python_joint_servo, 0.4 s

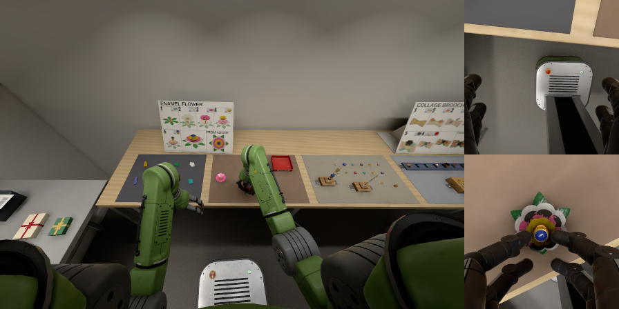R joints -14 -25 74 56 131 133 -91, 456 -106 43, 0 0 -100, -57 -82 0, 21, tips 19 -18 146, 18 18 147, -18 18 146, -18 -18 146. L joints -3 -57 86 86 116 152 -150, 344 182 103, 0 0 -100, 0 -100 0, 126, tips 18 74 147, 18 -74 147, -18 -74 147, -18 74 147. Torso joints 759. Base. Camera 108 -4 739, 63 -4 -78, -6 -100 0
right.servo_j([-0.239, -0.430, 1.294, 0.975, 2.282, 2.325, -1.581])
right.gripper.move(0.021)
right.move_thumb(0.019, -0.018, 0.146)
right.move_index(0.018, 0.018, 0.147)
right.move_middle(-0.018, 0.018, 0.146)
right.move_ring(-0.018, -0.018, 0.146)
left.servo_j([-0.060, -0.998, 1.494, 1.502, 2.029, 2.658, -2.623])
left.gripper.move(0.126)
left.move_thumb(0.018, 0.074, 0.147)
left.move_index(0.018, -0.074, 0.147)
left.move_middle(-0.018, -0.074, 0.147)
left.move_ring(-0.018, 0.074, 0.147)
torso.move(0.759)
base.move(0.000, 0.000, 0.000)

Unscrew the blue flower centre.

right.servo_j([-0.250, -0.281, 1.100, 1.069, 2.212, 2.424, -0.701])
right.move_ring(-0.018, -0.018, 0.147)
